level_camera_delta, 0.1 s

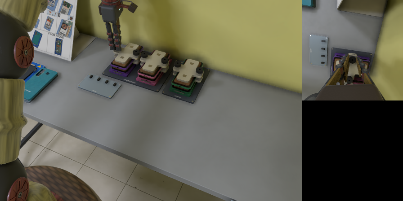R -151 655 923, 0 100 0, 26 0 97, 24. Base. Camera 744, -2 73 68, 100 2 0

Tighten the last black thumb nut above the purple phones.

R500500501500503500492 B500500500
